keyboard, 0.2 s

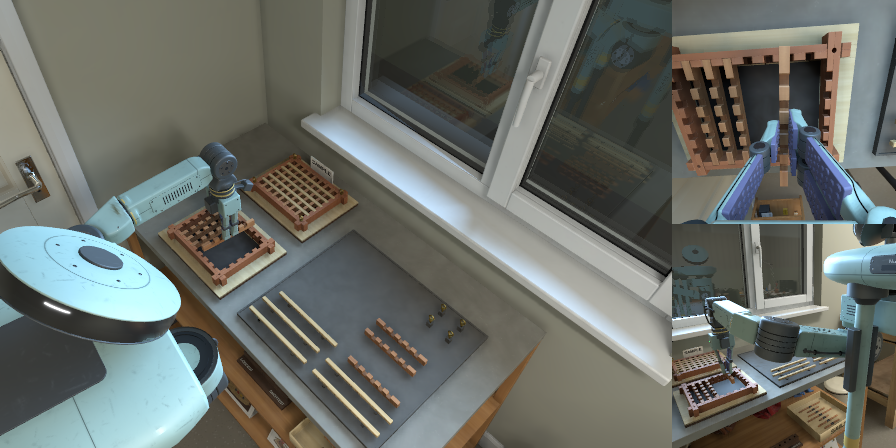R -251 1147 990, -1 100 -2, 64 -1 -77, 9. Base. Camera 1250, 3 75 66, 100 -4 0

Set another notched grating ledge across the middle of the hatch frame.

> a20 f9 w18 q3 x9
